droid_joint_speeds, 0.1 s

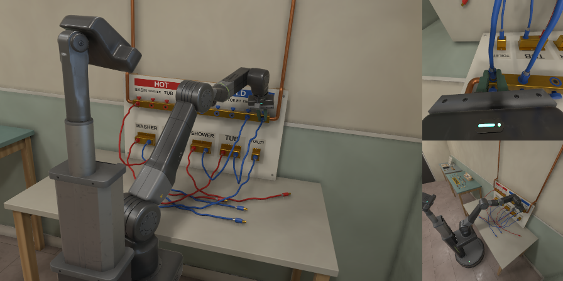R joints 20 48 28 2 75 -22, 752 -309 1144, 47 -13 -87, 0 99 -15, 16. Torso joints 397. Base. Camera -701 -381 1531, 92 19 -34, 23 -97 6

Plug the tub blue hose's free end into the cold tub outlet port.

[-0.02, 0.06, -0.11, -0.01, 0.04, 0.02, 1.00, 0.000, -0.004, 0.000, -0.01]
